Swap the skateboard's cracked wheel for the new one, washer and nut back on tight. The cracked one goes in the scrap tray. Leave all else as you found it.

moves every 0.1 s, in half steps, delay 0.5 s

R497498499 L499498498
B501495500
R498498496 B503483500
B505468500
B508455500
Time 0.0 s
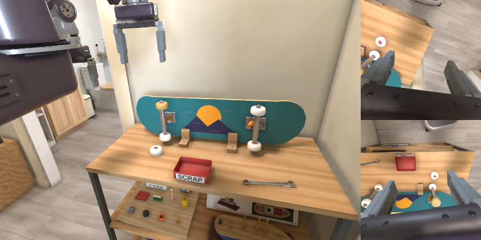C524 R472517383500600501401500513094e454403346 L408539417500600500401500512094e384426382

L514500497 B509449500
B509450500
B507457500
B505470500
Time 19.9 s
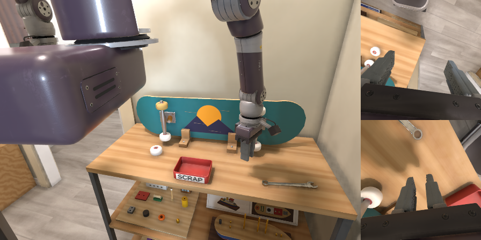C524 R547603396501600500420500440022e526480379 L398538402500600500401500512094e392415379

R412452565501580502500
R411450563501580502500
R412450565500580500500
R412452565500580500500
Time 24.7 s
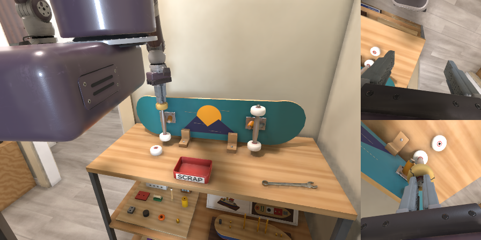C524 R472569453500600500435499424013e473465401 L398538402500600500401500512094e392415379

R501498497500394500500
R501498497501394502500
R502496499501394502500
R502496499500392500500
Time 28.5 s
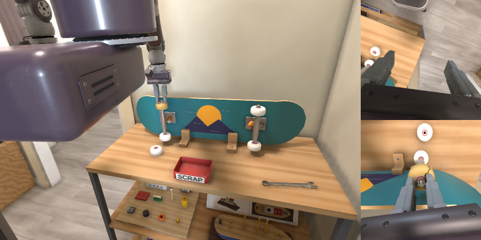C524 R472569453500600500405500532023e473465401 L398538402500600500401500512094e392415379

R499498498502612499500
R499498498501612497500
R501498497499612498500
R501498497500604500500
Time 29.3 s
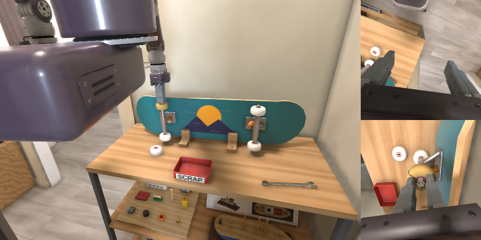C524 R472569453500600500537500593023e472465401 L398538402500600500401500512094e392415379

hold
hold
R499498498500498500487
R499498498500492500500
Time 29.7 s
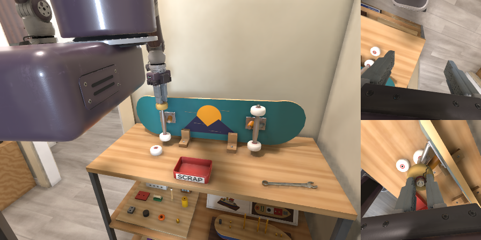C524 R472569453500600500570500572023e472465401 L398538402500600500401500512094e392415379

R501498497501456502500
R499496498501414502500
R499496498500392500497
R499496498500388500505
R499496498501388502500
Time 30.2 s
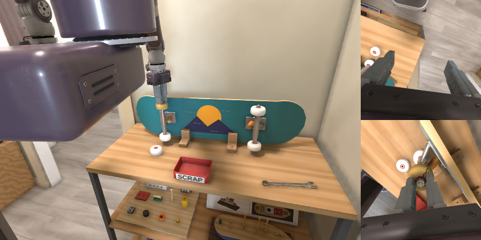C524 R472569453500600500569500572013e472465401 L398538402500600500401500512094e392415379

R499496498499390503500
R499496498498390501500
R499496498500388500500
R501496497501388502500
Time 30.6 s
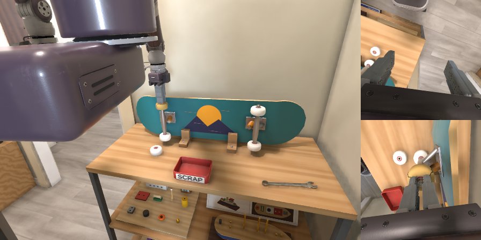C524 R472569453500600500516500599013e472465401 L398539402500600500401500512094e392415379

R501496497501390502500
R501496497500390500500
R501496497500388500500
R501496497500388500500
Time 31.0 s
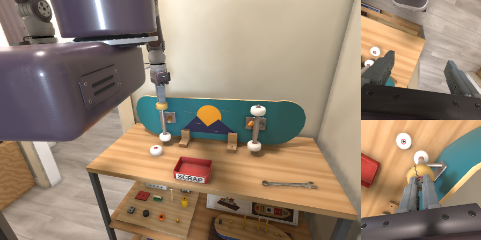C524 R472569453500600500440500580013e472465401 L398538402500600500401500512094e392415379

R501496497500388500500
R501496497500390500500
R501496497500390500500
R501496497500388500500
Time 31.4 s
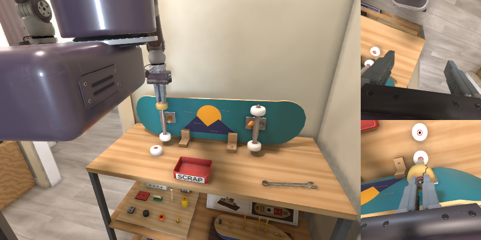C524 R472569453500600500401500512013e473465401 L398539402500600500401500512094e392415379

R501496497500388500500
R501496497501390502500
R501496497501390502500
R501496497500388500500
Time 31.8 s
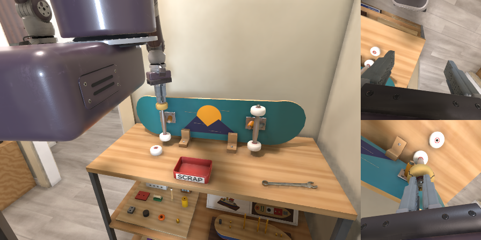C524 R472569453500600500422500437013e472465401 L398539402500600500401500512094e392415379

R501496497500388500500
R501496497500388500500
R501496497500388500500
R501496497501390502500
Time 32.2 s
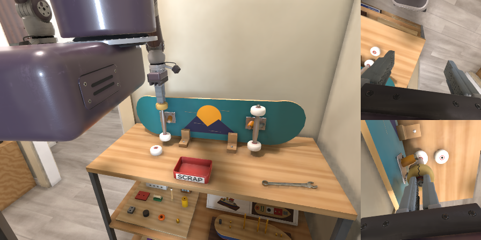C524 R472569453500600500492500400013e473465401 L398539402500600500401500512094e392415379

R501496497501396502500
R501496497500434500500
R501496497500474500500
hold
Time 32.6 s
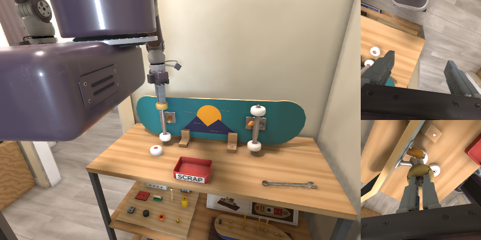C524 R472569453500600500567500425013e472465401 L398539402500600500401500512094e392415379

hold
R501496497500502500510
hold
R501498497500500500500
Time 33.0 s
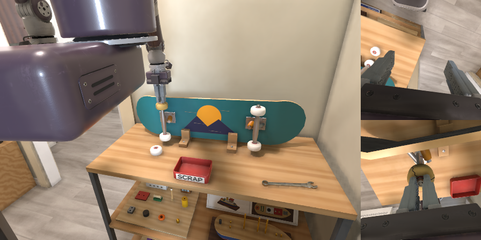C524 R472569453500600500597500475013e472465401 L398539402500600500401500512094e392415379

hold
R499498498500508500500
R499498498500544500500
R499498498500586500500
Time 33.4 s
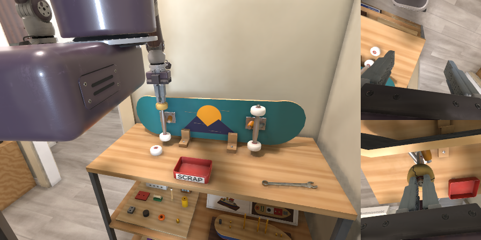C524 R472568453500600500597500475023e472465401 L398539402500600500401500512094e392415379

R501498497499608498500
R501498497501610497500
R499498498501610497500
R499498498502612499500
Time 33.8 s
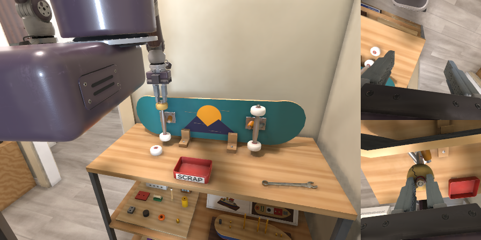C524 R472568453500600500596500470023e472465401 L398539402500600500401500512094e392415379

R499498498500612500500
R501498497500612500500
R501498497499612498500
R501498497499610498500
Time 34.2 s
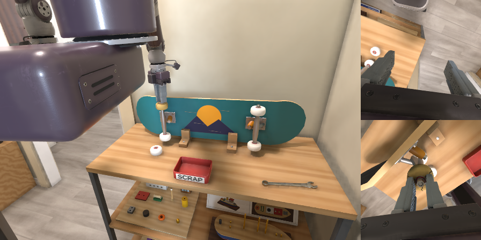C524 R472568453500600500550500413023e472465401 L398539402500600500401500512094e392415379

R499498498500610500500
R499498498502612499500
R499498498502612499500
R498498496500610500500
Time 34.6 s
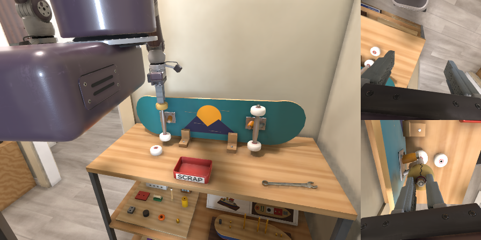C524 R472568453500600500471500404023e473465401 L398539402500600500401500512094e392415379

R500498496500610500500
R501498497499612498500
R501498497499612498500
R499498498500612500500
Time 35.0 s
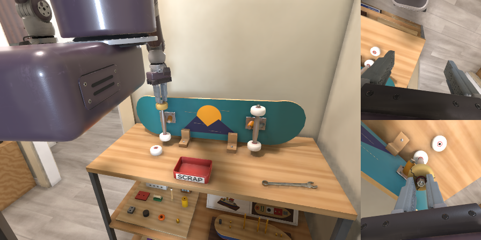C524 R472568453500600500411500455023e472465401 L398539402500600500401500512094e392415379

R499498498502610499500
R501498497502610499500
R501498497502612499500
R499498498500612500500
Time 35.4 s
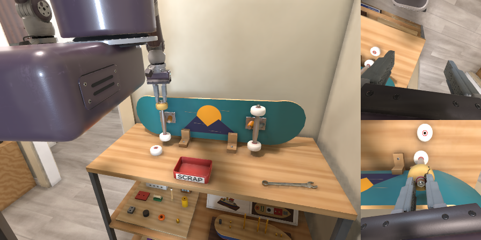C524 R472568453500600500406500533023e472465401 L398538402500600500401500512094e392415379

R499498498500612500500
R499498498500610500500
R501496497501610497500
R501498497501604497500
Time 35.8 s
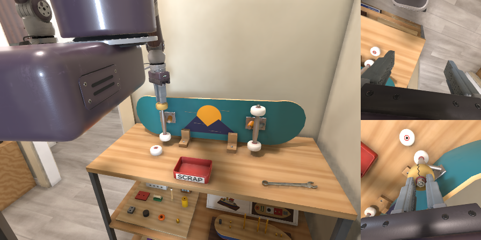C524 R472568453500600500458500591023e473465401 L398539402500600500401500512094e392415379

R499498498502566499500
R499498498500526500500e501496506 Le500502500
hold
hold
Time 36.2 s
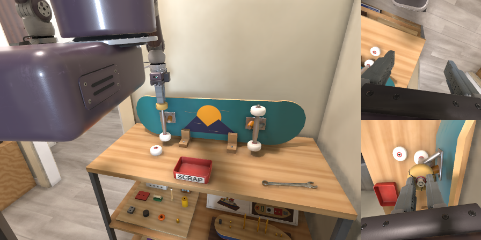C524 R472568453500600500536500593023e472465401 L398539402500600500401500512094e392415379

hold
R501498497500500500487
R501498497500492500500
R501498497501454502500
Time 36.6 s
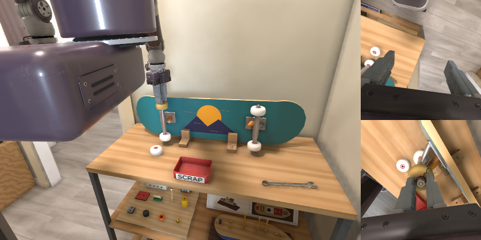C524 R472568453500600500570500572023e472464402 L398538402500600500401500512094e392415379

R501498497501414502500
R501498497500394500500
R501498497500390500497
R501498497500388500505
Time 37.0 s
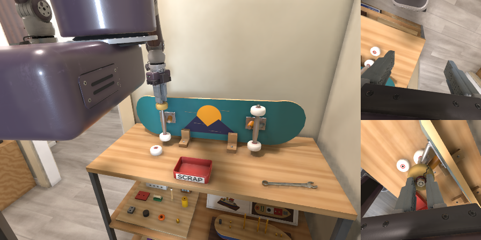C524 R472568453500600500569500572013e472464402 L398538402500600500401500512094e392415379

R501498497499388503500
R501498497498388501500
R501498497500390500500
R501498497500390500500
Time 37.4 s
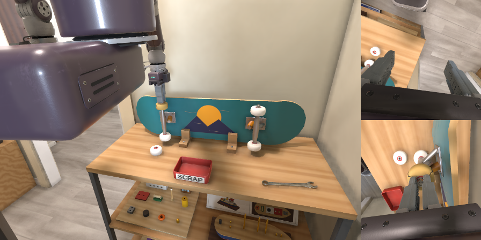C524 R472568453500600500516500599013e472464401 L398538402500600500401500512094e392415379

R501498497500388500500
R501498497500388500500
R501498497498390501500
R501498497498390501500
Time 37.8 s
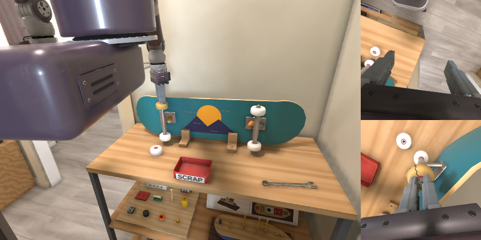C524 R472568453500600500440500580013e473464401 L398538402500600500401500512094e392415379

R501498497501388502500
R501498497501388502500
R501496497500388500500
R501496497500390500500
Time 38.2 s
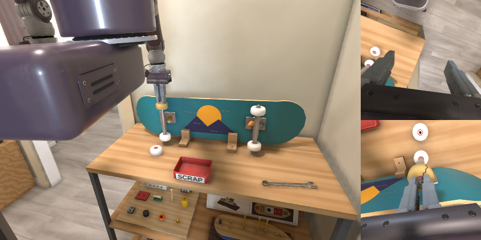C524 R472568453500600500401500512013e472464401 L398539402500600500401500512094e392416379

R501496497500390500500
R501496497500388500500
R501496497500388500500
R501496497501388502500
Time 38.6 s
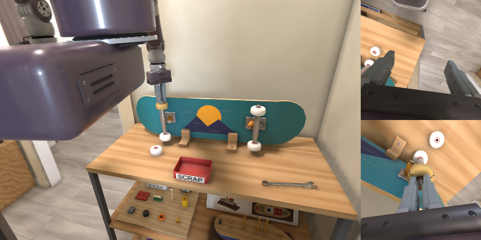C524 R472568453500600500423500437013e473464401 L398538402500600500401500512094e392416379

R501496497501390502500
R501496497500390500500
R501496497500388500500
R502496499500388500500
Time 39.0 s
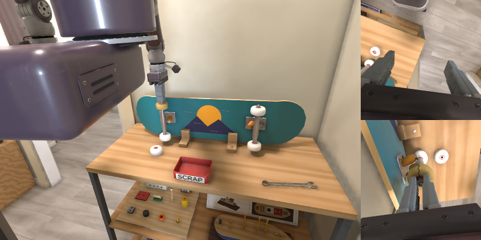C524 R472568453500600500492500400013e472464401 L398539402500600500401500512094e392415379

R502496499501396502500
R502496499501434502500
R502498499500474500500
hold
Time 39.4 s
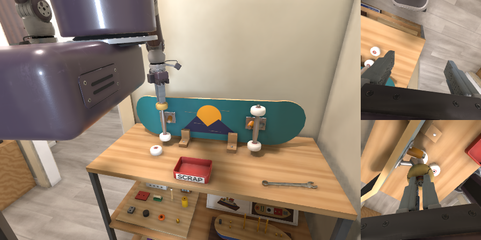C524 R472568453500600500566500425013e472464401 L398538402500600500401500512094e392415379

hold
R501498497500502500510
hold
hold
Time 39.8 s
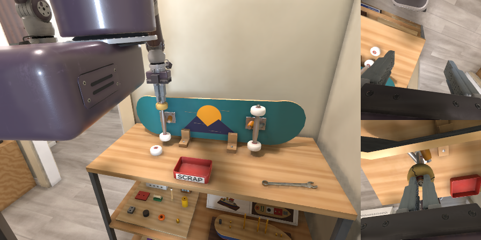C524 R472568453500600500597500475013e472464401 L398538402500600500401500512094e392415379

hold
R499498498502506499500
R499498498502544499500
R501498497500586500500
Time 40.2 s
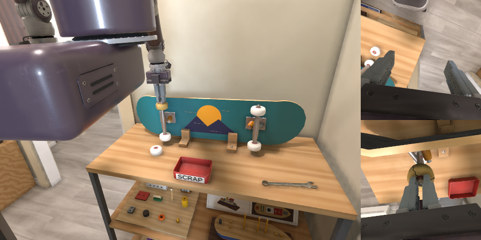C524 R472568453500600500597500476023e472464401 L398539402500600500401500512094e392416379

R501498497500608500500
R501498497499612498500
R499498498499612498500
R499498498501612497500
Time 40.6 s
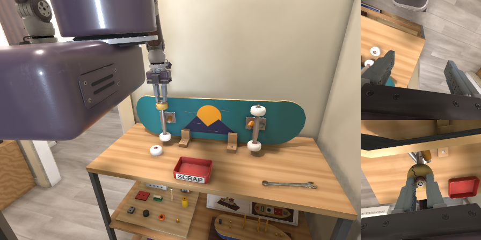C524 R472568453500600500596500471023e472464401 L398538402500600500401500512094e392416379

R499498498502610499500
R499496498500610500500
R501496497500610500500
R501498497499612498500
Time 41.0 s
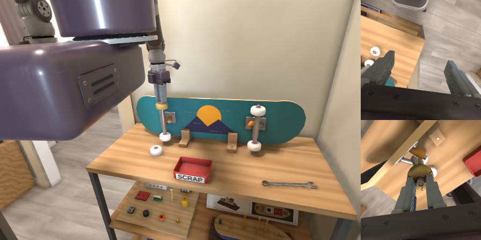C524 R472568453500600499549499413023e473464401 L398538402500600500401500512094e392416379

R501498497499612498500
R499498498500612500500
R499498498502612499500
R499498498502610499500
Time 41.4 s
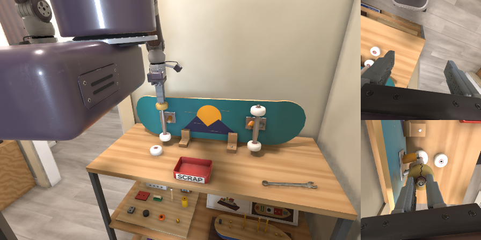C524 R472568453500600500472500404023e473464401 L398538402500600500401500512094e392416379

R500498496499610498500
R500498496500612500500
R499498498500612500500
R499498498500612500500
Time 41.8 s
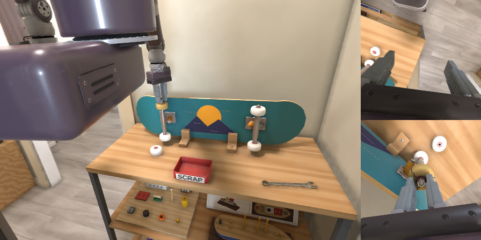C524 R472568453500600500411499454023e473464401 L398538402500600500401500512094e392416379

R501498497499612498500
R501498497501610497500
R499498498502610499500
R499498498502612499500
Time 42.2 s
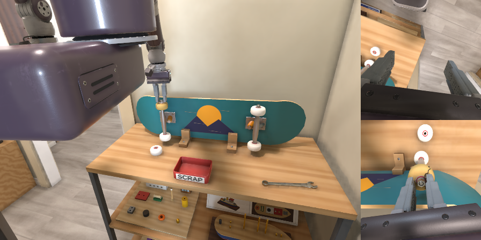C524 R472568453500600500405500533023e473464401 L398538402500600500401500512094e392416379

R501498497500612500500
R501498497500610500500
R499498498502610499500
R499498498501604497500
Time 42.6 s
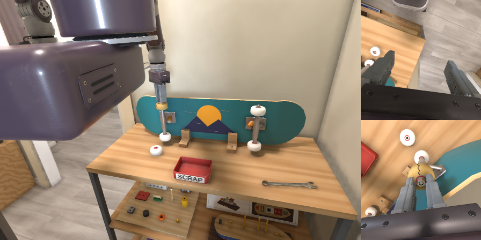C524 R472568453500600500458500591023e472464401 L398538402500600500401500512094e392416379

R499498498499568498500
hold
hold
R501498497
